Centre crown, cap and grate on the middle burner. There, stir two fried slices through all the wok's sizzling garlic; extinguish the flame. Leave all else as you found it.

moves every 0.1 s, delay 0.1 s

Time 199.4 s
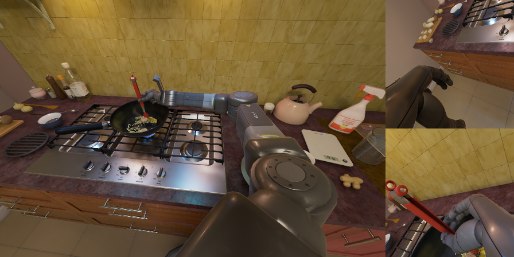C542 R434595414407537501503505600007t515535624i523556625m506557624r490543556l478542551e545567354 L380586246500600500572500430068t515495625i524412625m507411626r490459566l478461559e389553150 E454542

R507498462e519502496
R489498464
R475499473
R465499489
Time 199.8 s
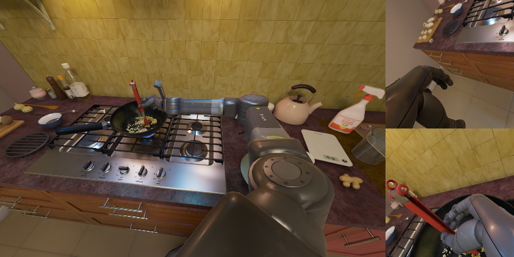C542 R435595400407537501503505600007t515535624i523556625m506557624r490543556l478542551e553570352 L380587246500600500572500430068t515495625i524412625m507411626r490459566l478461559e388553151 E454542

R462499506
R471499523
R483499532e471492503
R495498531
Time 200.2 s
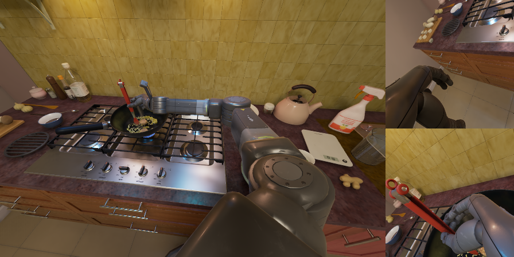C542 R421596404407537501503505600007t515535624i523556625m506557624r490543556l478542551e540572354 L380587246500600500572500430068t515495625i524412625m507411626r490459566l478461559e389553151 E454542

R503497523
R505498513
hold
hold
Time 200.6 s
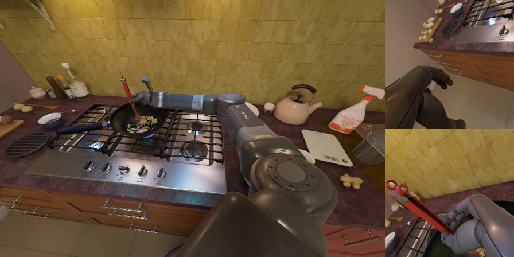C542 R421595413407537501503505600007t515535624i523556625m506557624r490543556l478542551e535569354 L380587246500600500572500430068t515495625i524412625m507411626r490459566l478461559e389553151 E454542

R501498499
hold
hold
R504499506
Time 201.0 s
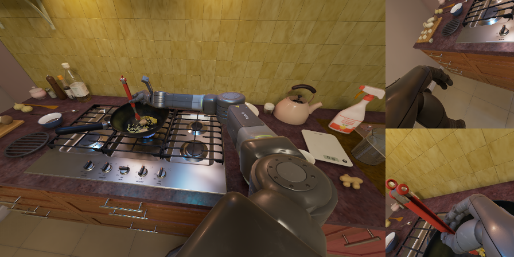C542 R421595413407537501503505600007t515535624i523556625m506557624r490543556l478542551e535569354 L380587246500600500572500430068t515495625i524412625m507411626r490459566l478461559e389553151 E454542

R508500514
R518499520
R530498523
R540498517
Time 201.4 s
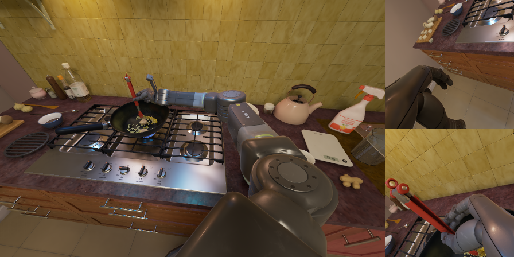C542 R426596419407537501503505600007t515535624i523556625m506557624r490543556l478542551e536567354 L380587246500600500572500430068t515495625i524412625m507411626r490459566l478461559e389553151 E454542

R544498504
R542499488
R537499475e545502492
R524499465
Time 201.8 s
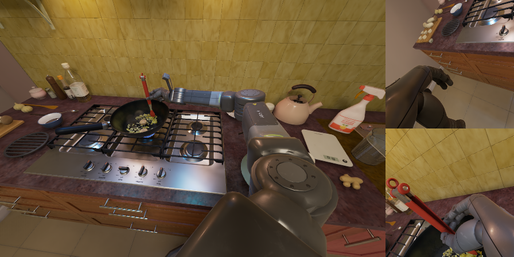C542 R443596419407537501503505600007t515535624i523556625m506557624r490543556l478542551e550566353 L380587246500600500572500430068t515495625i524412625m507411626r490459566l478461559e389553150 E454542

R511499458
R494499458
R480499462
R466499474
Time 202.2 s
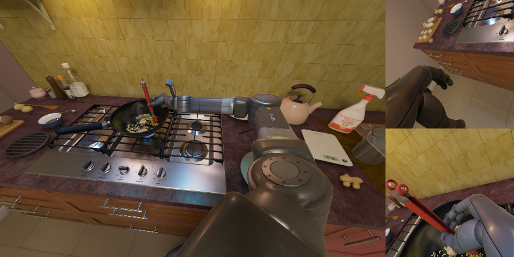C542 R446595403407537501503505600007t515535624i523556625m506557624r490543556l478542551e562568350 L380586246500600500572500430068t515495625i524412625m507411626r490459566l478461559e388553151 E454542

R460499490e465506508
R461499509
R469499526
R487499536
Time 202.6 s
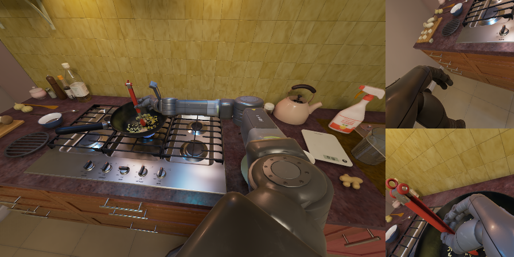C542 R430596402407537501503505600007t515535624i523556625m506557624r490543556l478542551e550571353 L380587246500600500572500430068t515495625i524412625m507411626r490459566l478461559e389553151 E454542

R505498540
R523498535
R536498524
R543498510e532489497
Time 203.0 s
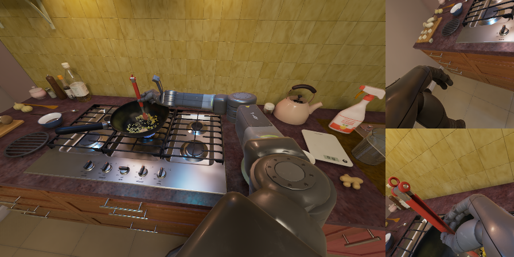C542 R433596416407537501503505600006t516535624i524556625m506557624r490543556l478542551e544569354 L380587246500600500572500430068t515495625i524412625m507411626r490459566l478461559e389553151 E454542

R544498494
R537497479
R529498467
R515499459
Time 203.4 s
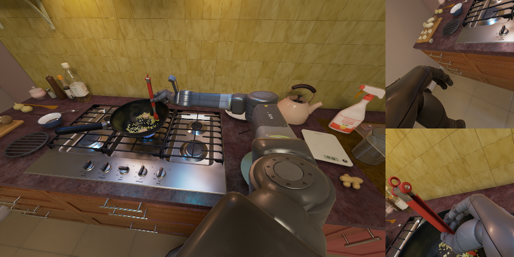C542 R450595413407537501503505600007t515535624i523556625m506557624r490543556l478542551e560566351 L380586246500600500572500430068t515495625i524412625m507411626r490459566l478461559e389553151 E454542

R502500456
R486500459e501503499
R473500466
R463499480
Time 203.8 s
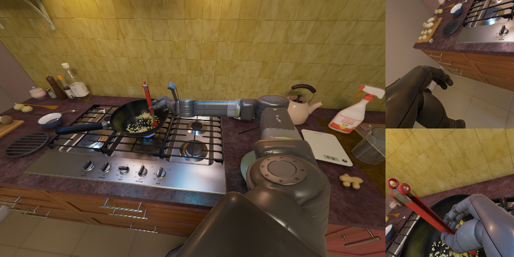C542 R449595396407537501503505600007t515535624i523556625m506557624r490543556l478542551e567568348 L380586246500600500572500430068t515495625i524412625m507411626r490459566l478461559e388553151 E454542

R458500494
R462499511
R470499526
R487498536
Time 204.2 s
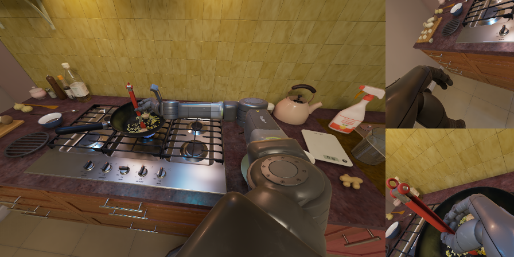C542 R433596396407537501503505600007t515535624i523556625m506557624r490543556l478542551e554572352 L380587246500600500572500430068t515495625i524412625m507411626r490459566l478461559e389553151 E454542

R505498540e490489504
R525498533
R538498521
R543498504
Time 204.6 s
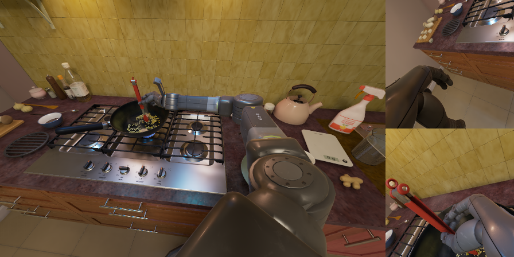C542 R436596410407537501503505600007t515535624i523556625m506557624r490543556l478542551e550569353 L380587246500600500572500430068t515495625i524412625m507411626r490459566l478461559e389553151 E454542

R541498487
R532498472
R520498462
R504498457e516497494
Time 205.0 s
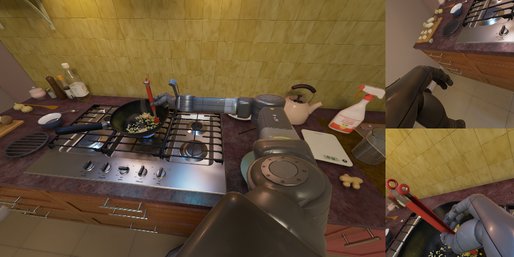C542 R451595403407537501503505600007t515535624i523556625m506557624r490543556l478542551e565568349 L380586246500600500572500430068t515495625i524412625m507411626r490459566l478461559e388553151 E454542

R490499457e502500499
R476500464
R466501473
R460500486
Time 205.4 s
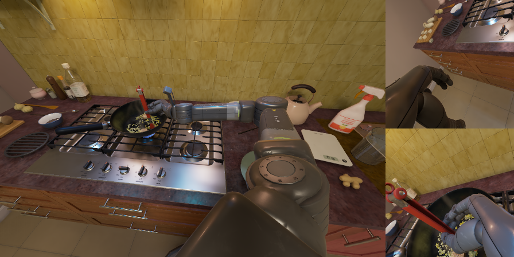C542 R445595387407537501503505600007t515535624i523556625m507557624r490543556l478542551e567569348 L380586246500600500572500430068t515495625i524412625m507411626r490459566l478461559e389553151 E454542

R458499501
R462499517
R471499529e467500506
R488498538
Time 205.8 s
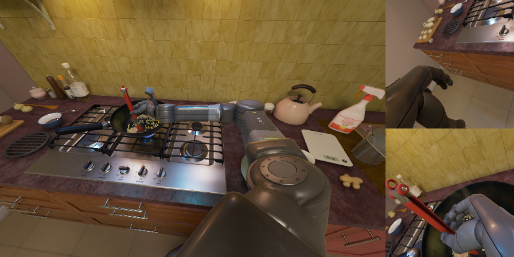C542 R429596390407537501503505600006t515535624i523556625m506557624r490543556l478542551e552574352 L380587246500600500572500430068t515495625i524412625m507411626r490459566l478461559e389553151 E454542

R506498541
R525499533
R538498520
R542498502t503516494i499493498m499494498
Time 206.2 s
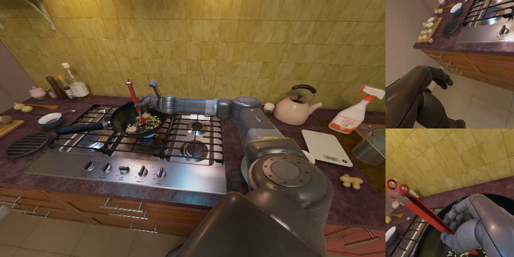C542 R431596403407537501503505600007t515535624i523556625m506557624r490543556l478542551e549572353 L380587246500600500572500430068t515495625i524412625m507411626r490459566l478461559e389553151 E454542

R539498483e538492492
R527499469
R513499460
R495498458
